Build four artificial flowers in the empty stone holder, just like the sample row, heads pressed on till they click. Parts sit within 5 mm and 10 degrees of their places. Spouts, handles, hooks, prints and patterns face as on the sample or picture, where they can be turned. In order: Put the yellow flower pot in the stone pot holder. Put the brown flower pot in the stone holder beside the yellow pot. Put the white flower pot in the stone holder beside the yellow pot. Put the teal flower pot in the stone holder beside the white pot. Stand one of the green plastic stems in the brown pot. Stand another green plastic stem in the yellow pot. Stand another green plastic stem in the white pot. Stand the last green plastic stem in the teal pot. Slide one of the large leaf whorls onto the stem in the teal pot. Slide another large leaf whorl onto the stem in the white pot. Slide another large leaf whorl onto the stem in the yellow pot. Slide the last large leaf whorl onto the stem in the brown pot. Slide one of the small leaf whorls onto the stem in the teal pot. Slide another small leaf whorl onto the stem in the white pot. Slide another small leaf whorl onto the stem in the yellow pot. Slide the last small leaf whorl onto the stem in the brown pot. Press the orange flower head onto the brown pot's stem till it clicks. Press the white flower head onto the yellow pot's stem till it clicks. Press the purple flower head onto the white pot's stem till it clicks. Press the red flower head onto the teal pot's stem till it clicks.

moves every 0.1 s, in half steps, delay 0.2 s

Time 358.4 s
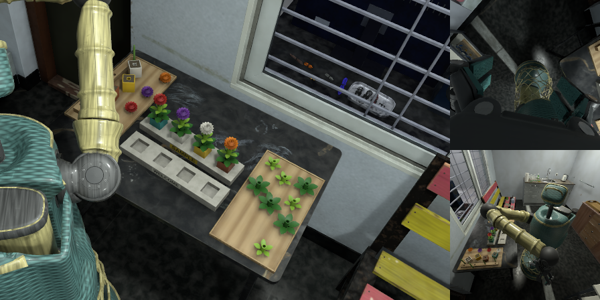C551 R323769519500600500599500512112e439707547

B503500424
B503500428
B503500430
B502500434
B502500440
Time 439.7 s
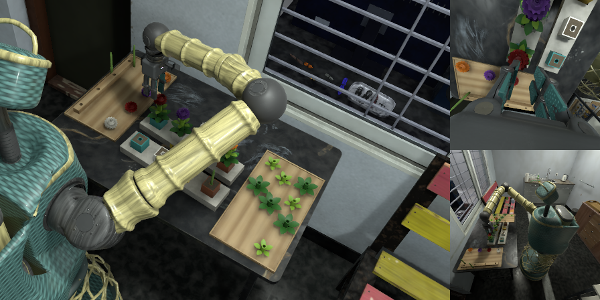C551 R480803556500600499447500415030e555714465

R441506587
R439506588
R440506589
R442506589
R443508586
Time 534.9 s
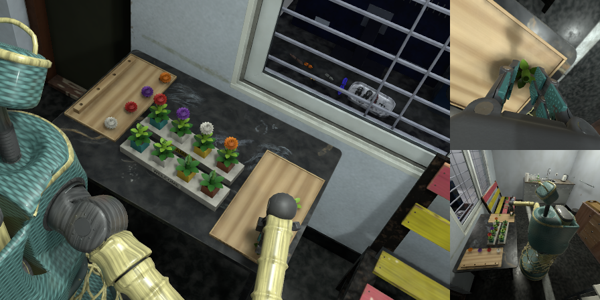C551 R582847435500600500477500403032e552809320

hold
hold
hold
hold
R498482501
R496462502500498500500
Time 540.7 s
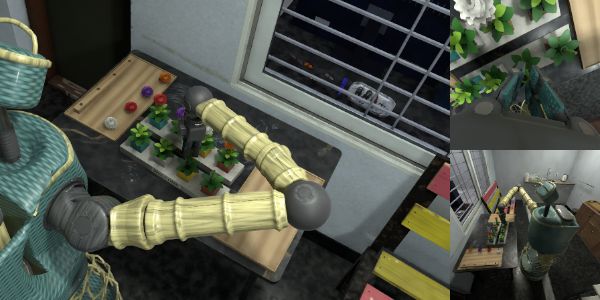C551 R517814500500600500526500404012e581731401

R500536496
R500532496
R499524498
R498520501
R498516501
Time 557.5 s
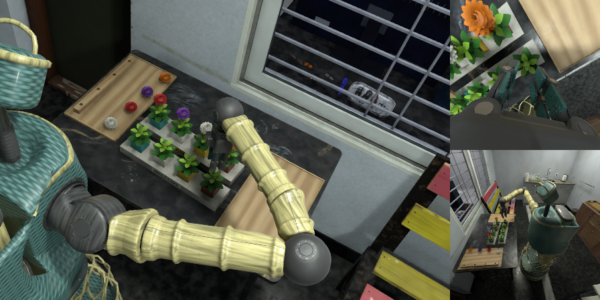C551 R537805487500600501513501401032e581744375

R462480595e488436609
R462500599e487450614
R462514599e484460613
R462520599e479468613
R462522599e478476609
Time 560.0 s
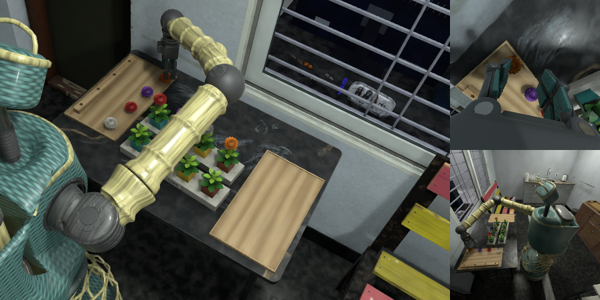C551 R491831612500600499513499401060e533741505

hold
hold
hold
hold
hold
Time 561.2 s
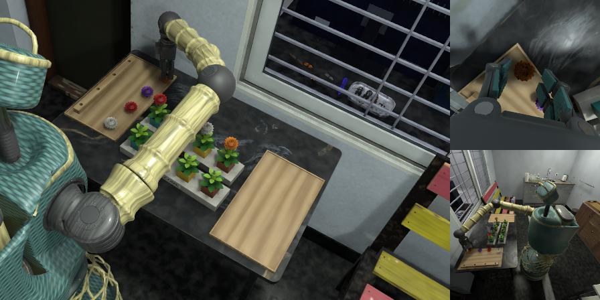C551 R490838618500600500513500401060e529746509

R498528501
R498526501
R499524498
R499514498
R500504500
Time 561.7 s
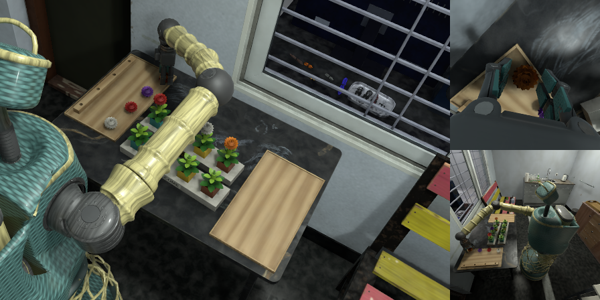C551 R489847618500600500513500401060e528751511

hold
R500498500500500500476
hold
hold
hold
hold
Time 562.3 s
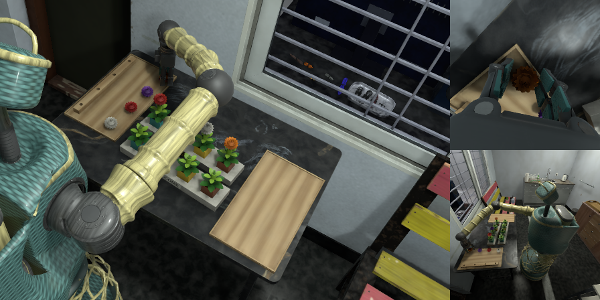C551 R489848618500600500513500401045e528752511

R500500500500500500495
hold
hold
hold
R500484500500500500495
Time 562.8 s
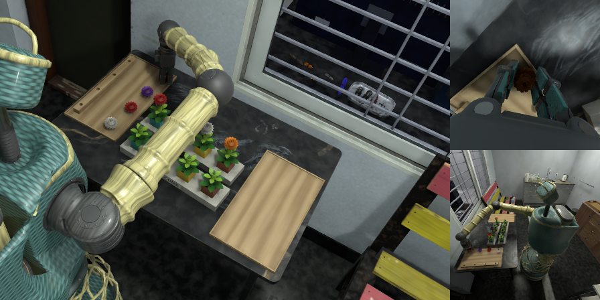C551 R490848618500600500513500401036e528752511

R499462498
R503434488
R510418473500500500508
R521416455
R529426434e548438442
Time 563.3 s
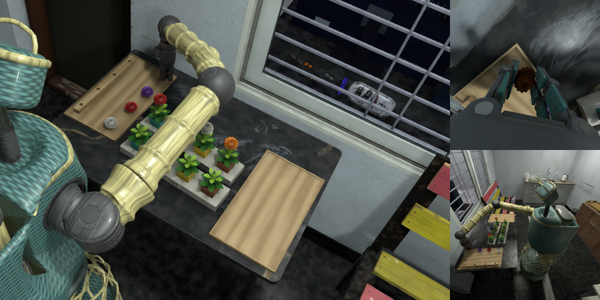C551 R490840617500600500513500401034e529747509

R534440421e555440433
R537448413
R540456409
R541462408
R541464408
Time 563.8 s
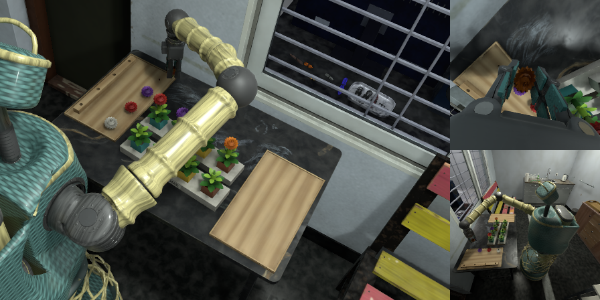C551 R497821599500600501513501401035e543731492

R541466406
R542466404
R542466406
R541464406
R541464406
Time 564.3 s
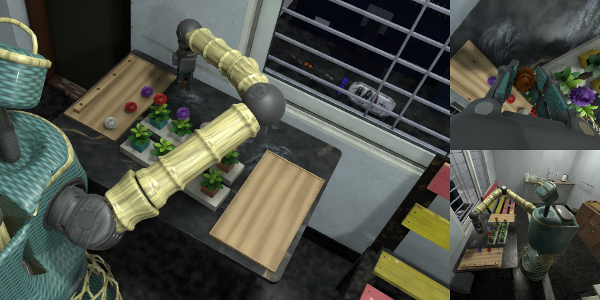C551 R508811573500600501513501401035e559722468

R542466406
R541466406
R541466406
R542468406
R543472403
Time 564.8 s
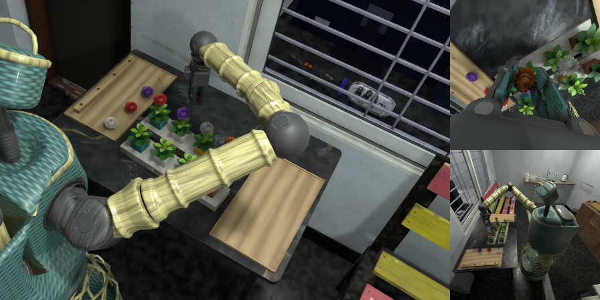C551 R519801547500600501513501401035e570719440

R543480403
R543490403
R543502403
R543516403
R542528404
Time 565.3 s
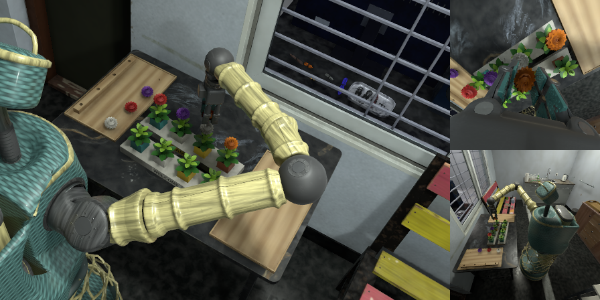C551 R532795517500600501513501401035e579725404

R539540412
R533546423
R525538444
R516526464
R507514481
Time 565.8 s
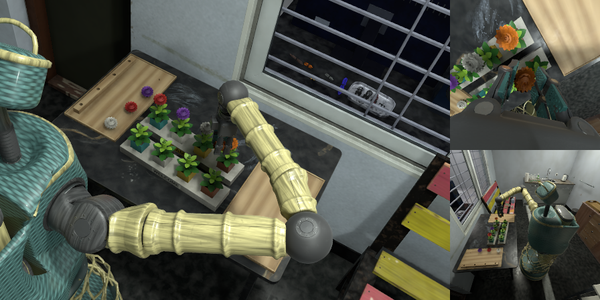C551 R541803495499600501514501401035e581739382

hold
hold
hold
hold
hold
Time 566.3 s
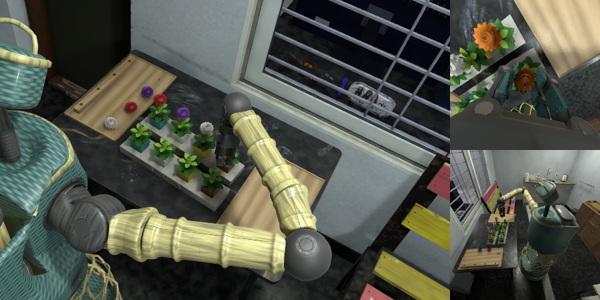C551 R543806490500600500513500401035e582744376

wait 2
R489502490
R477504480
R476508476
R477512480
R486516489
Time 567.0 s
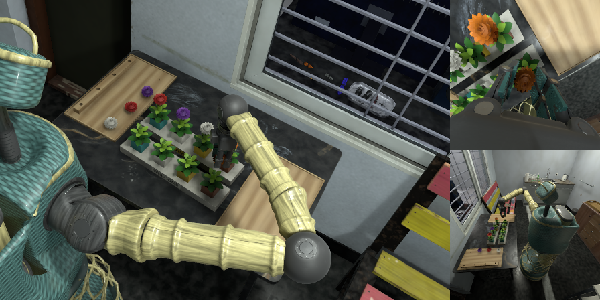C551 R540807487500600501513501401035e582745375

R496518495500500500504
R500518500
R498516501499500498490
R498516501499500498490
R498514501500500500490
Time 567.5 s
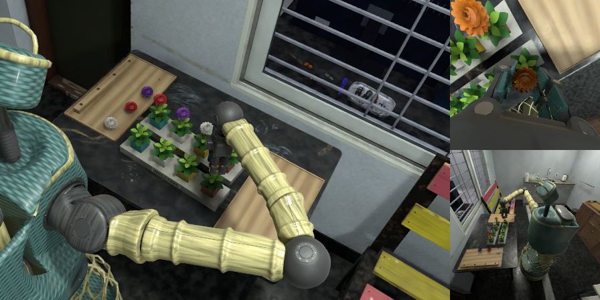C551 R538812485500600500513500401041e582747373

R500508500
hold
hold
hold
hold
hold
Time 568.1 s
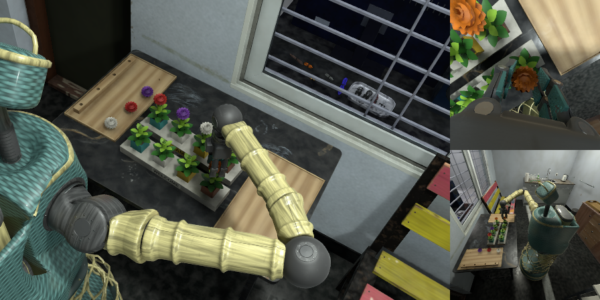C551 R538814485500600500513500401043e582748374

R496506502
R496510502500500500514
hold
hold
R497500499
hold
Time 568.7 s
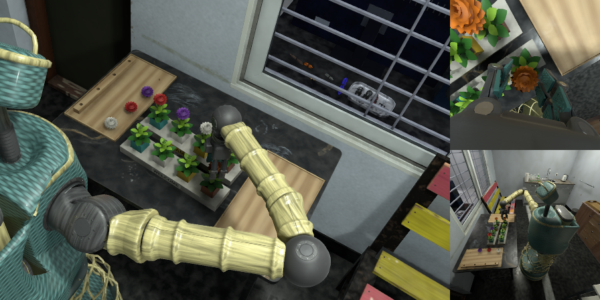C551 R538816485500600500513500401058e582748374

R498490501
R500480500
R500472500
R498468501
R498468501
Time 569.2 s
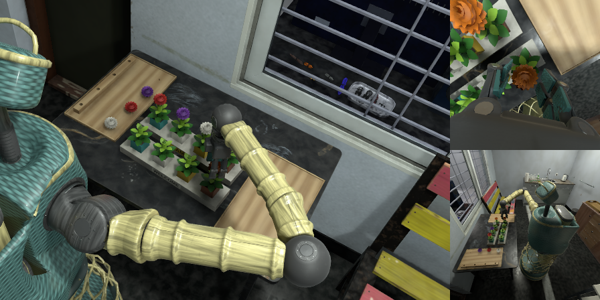C551 R538814485500600500513500401058e582747374

R498472501
R500484500
hold
hold
R498500501500500500460
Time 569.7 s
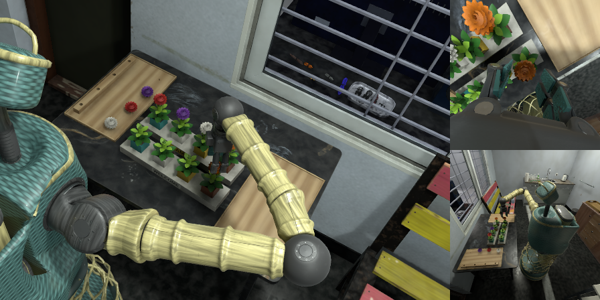C551 R538807485500600500513500401058e581745373

R498498501500500500460
R498498501500500500460
R498500501500500500466
hold
hold
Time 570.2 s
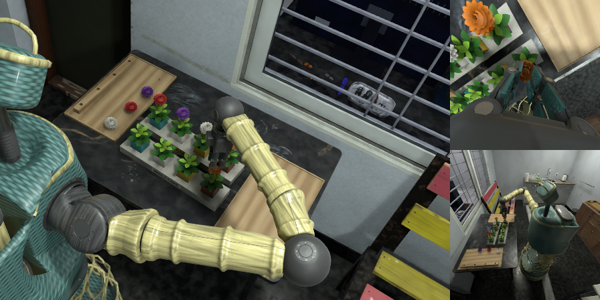C551 R538806485500600500513500401013e581745373

R500500500
R500504500
R500510500
R498512501
R498512501
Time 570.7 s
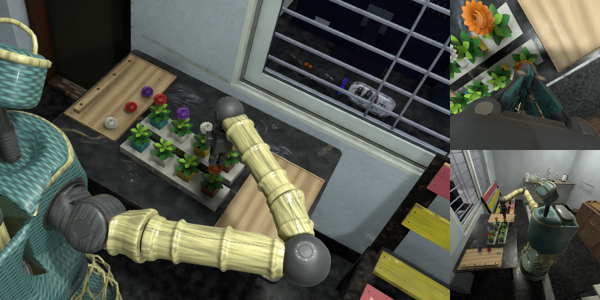C551 R538807485500600500513500401000e581745373

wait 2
R500504500
hold
R500506500
R500512500
R500520500
R500528500
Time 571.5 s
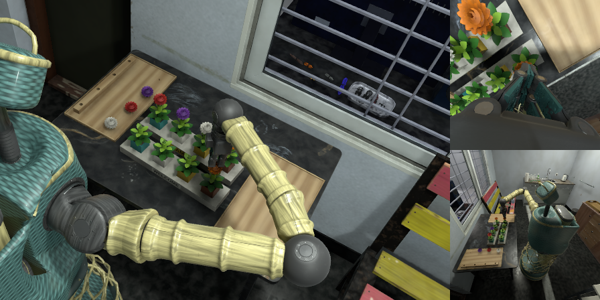C551 R538809485500600500513500401000e581746374

R500536500
R502536499
hold
hold
R502522499
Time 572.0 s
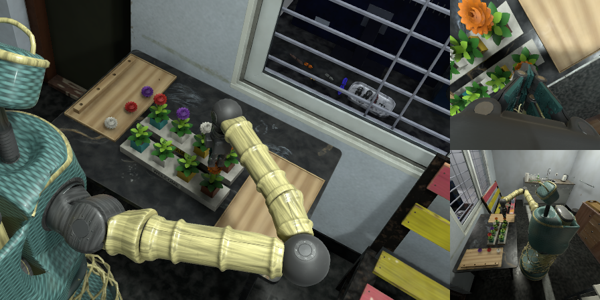C551 R537809486500600501513501401000e582746374

R502504499
R498480501e499498503
R489458505e498486510
R467462520
R446484536500500500540
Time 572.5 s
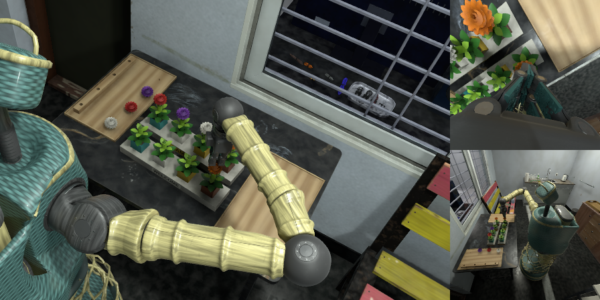C551 R537806486500600500513500401000e581746374

R430502550500500500540
R420510557500500500540
R414514557500500500536
R412516558
R412516558e479456613
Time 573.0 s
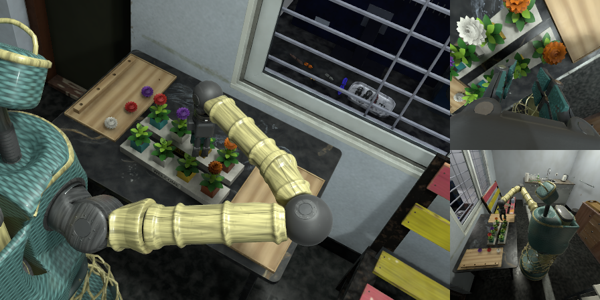C551 R520804497500600500513500401047e580731392

R414514557501500502500e475464613
R414514557e469466614
R415514559
R414514557
R414516557
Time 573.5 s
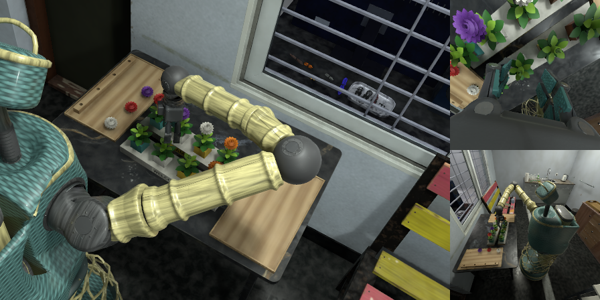C551 R497808514501600499513499401060e574718424

R414516557
R412514558
R413514560
R416514556
R420514555
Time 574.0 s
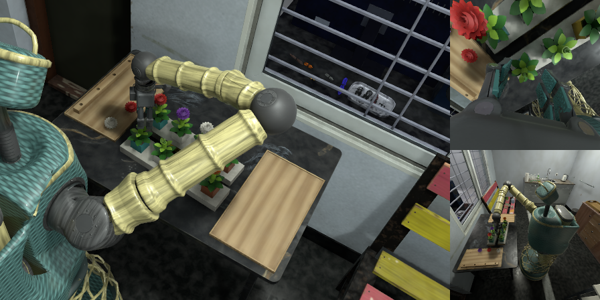C551 R474812530501600500513499401060e560711454

R424516550
R433530546
R441548540
R450564534
R458570528
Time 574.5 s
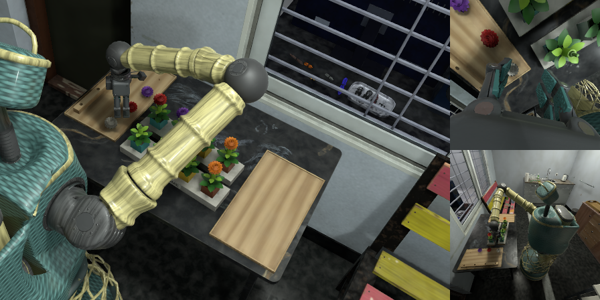C551 R454819544501600500513499401060e544711478

R472558520
R484540512
R494520505
hold
hold
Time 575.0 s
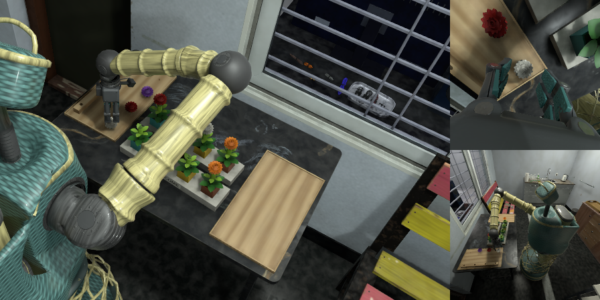C551 R445833550500600500513500401060e535719493

hold
hold
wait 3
R498510501
R496518500
R494524501
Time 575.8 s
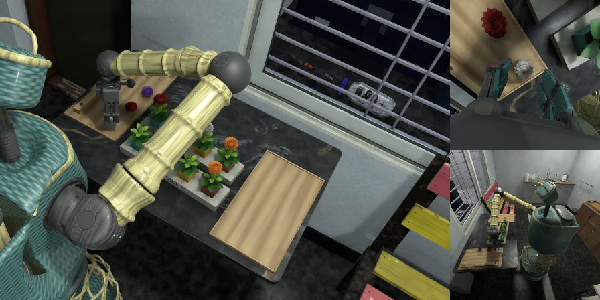C551 R445834550500600500513500401060e535719493

R495528503
R496530502
R500528500
R500526500
R497526499
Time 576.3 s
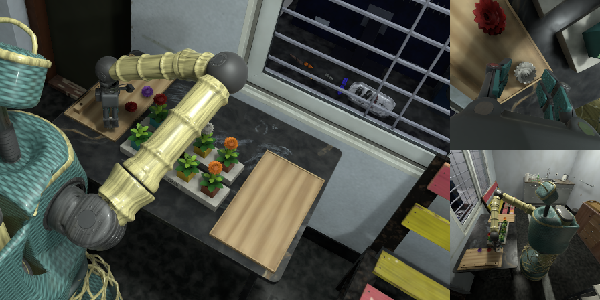C551 R444841550500600500513500401060e533722497

R498526501
R500522500
R502512499
hold
hold
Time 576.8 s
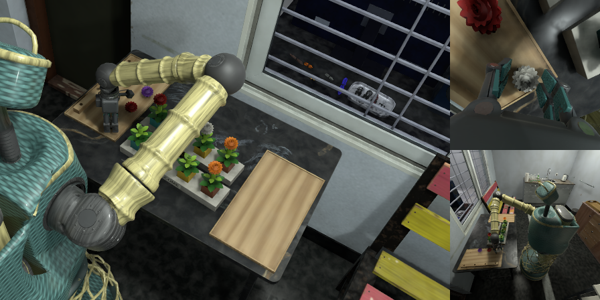C551 R444848550500600500513500401060e532726499

R500500500500500500476
hold
hold
hold
hold
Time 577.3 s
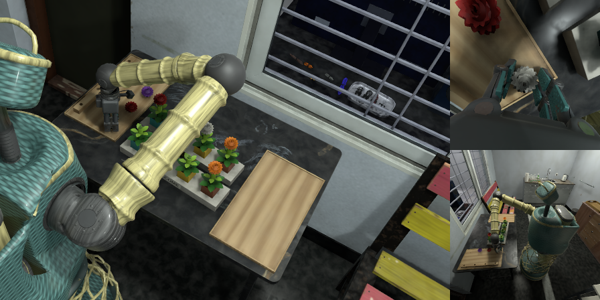C551 R445848550500600500513500401043e532727499

hold
hold
R497484499
R497464499
R500440500
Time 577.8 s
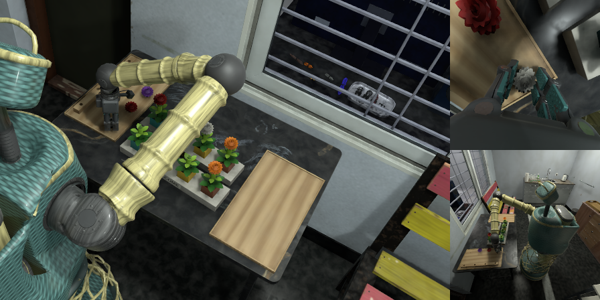C551 R444847550500600500513500401037e532726499

R504420498
R510408493
R523406487
R540416477
R556428468
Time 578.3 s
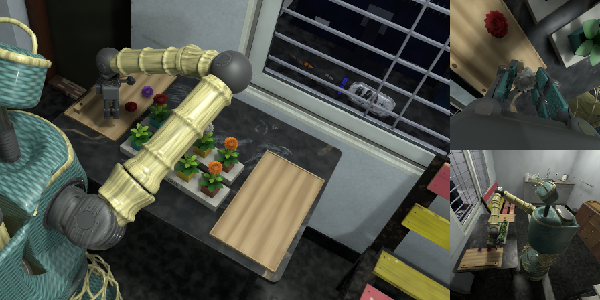C551 R446827549500600500513500401037e535717492

R569444459
R578458453
R584472453
R587482451
R587490449
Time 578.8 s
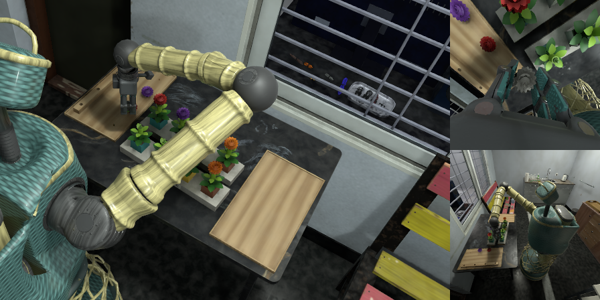C551 R464811538500600501513501401037e549710471

R587490451
R589492450
R588492448
R587490449
R587492449
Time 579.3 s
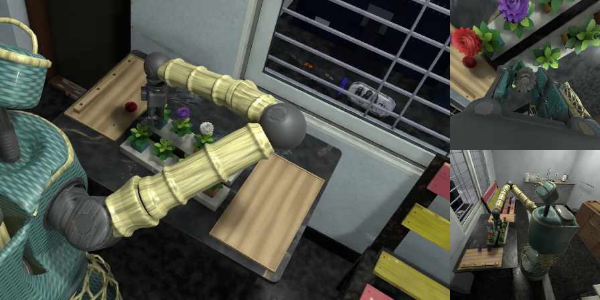C551 R488807524499600501513501401037e565713444

R589492450
R589496450
R584498453e531546404
R574502455
R557506467
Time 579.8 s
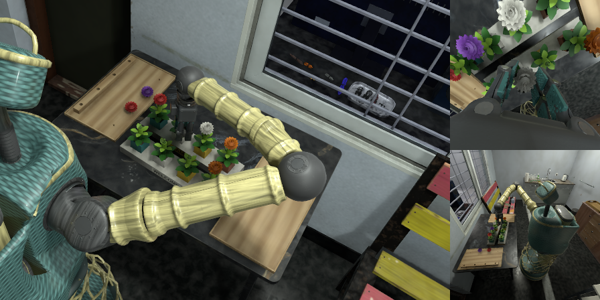C551 R511805510499600501513501401037e576721415

R537506481
R518504492
R504502498
hold
hold
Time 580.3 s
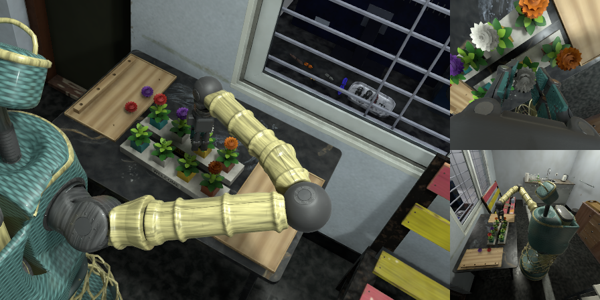C551 R523806503499600500513500401037e580730399

hold
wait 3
R487502491
R476504482
R474508481
R475512483
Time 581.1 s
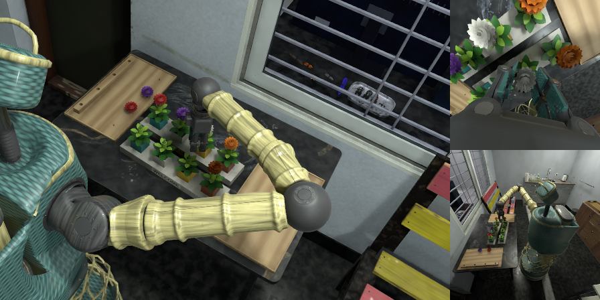C551 R521807502500600500513500401037e580730399

R484516490
R494518496
R500518500
R501516502
R500516500
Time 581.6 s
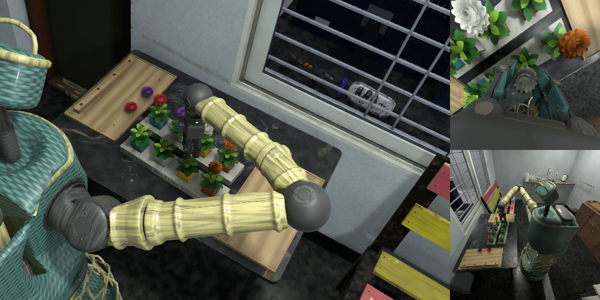C551 R517811499500600500513500401041e580730400

R500516500
R500510500500500500490
R498502501
hold
hold
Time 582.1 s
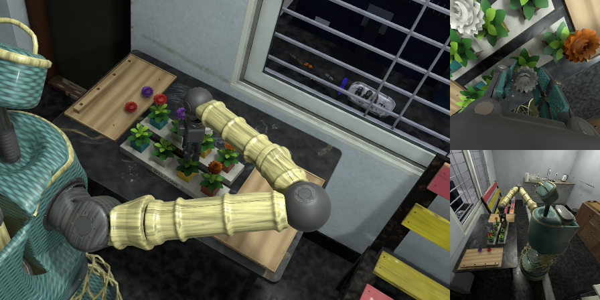C551 R517814499500600500513500401043e581731401

hold
hold
R497504499
R497510499500500500514
R498508501
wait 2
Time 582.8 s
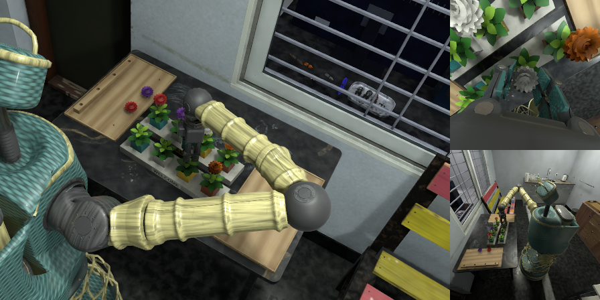C551 R516815499500600500513500401050e581732401

hold
R500490500
R500480500
R498472501
R497470499
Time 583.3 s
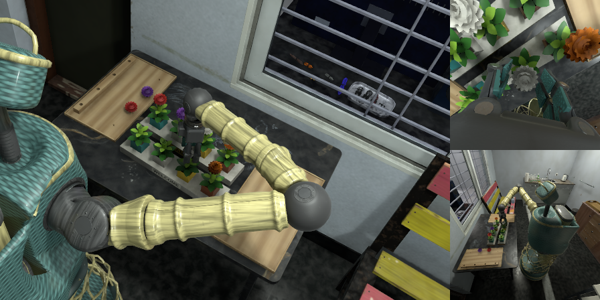C551 R517814499500600500513500401058e581731401

R500470500
R500474500
R498484501
hold
hold
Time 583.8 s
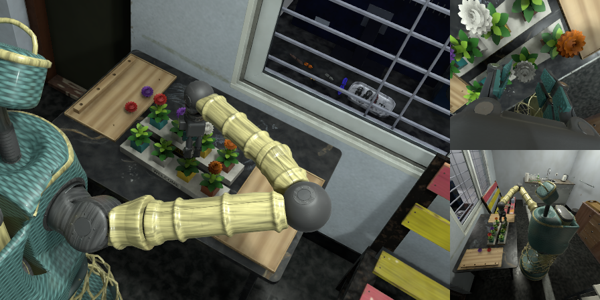C551 R516807499500600500513500401058e580729399

R500500500500500500460
R500500500500500500460
R500500500500500500460
R497500499500500500460
R497498499500500500481
